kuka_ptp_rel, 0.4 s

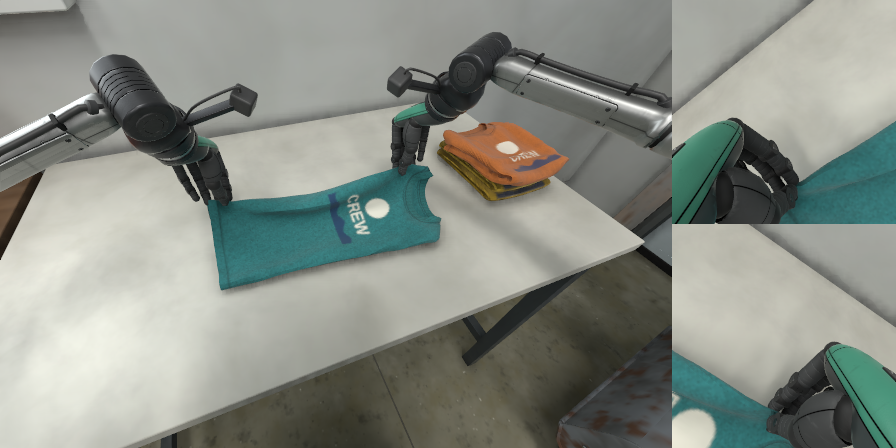R joints 97 46 -83 87 77 -66 31, 625 -167 89, -16 6 -99, 96 24 -14, 0, tips 15 38 126, 21 53 126, 4 52 126, -12 48 122, -28 49 110. L joints 81 49 -65 111 55 -88 70, 548 157 89, -13 -12 -98, -96 -22 15, 0, tips 16 -44 122, 21 -56 125, 4 -55 124, -12 -51 121, -28 -53 109. Torso joints 182. Base. Head -4 36. Camera 175 -6 424, 67 -6 -74, -7 -100 1

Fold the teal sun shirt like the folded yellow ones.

R: PTP_REL {A1 -1.40, A2 -7.14, A3 -0.25, A4 -11.60, A5 1.72, A6 -0.44, A7 -4.70}
L: PTP_REL {A1 -0.84, A2 -3.02, A3 -0.56, A4 -8.46, A5 1.01, A6 2.74, A7 -4.57}
